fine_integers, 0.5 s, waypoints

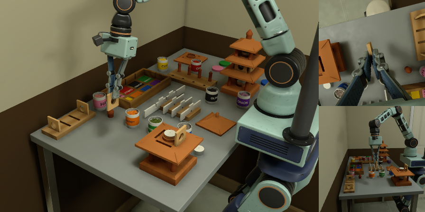R 461 324 199, -1 23 -97, 100 4 0, 6. Base. Camera -215 1094 748, 47 -72 -51, -83 -56 4
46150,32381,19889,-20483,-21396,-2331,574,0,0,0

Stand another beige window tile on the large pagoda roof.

39204,31045,21915,-12996,-26054,-1545,0,-8,18,0
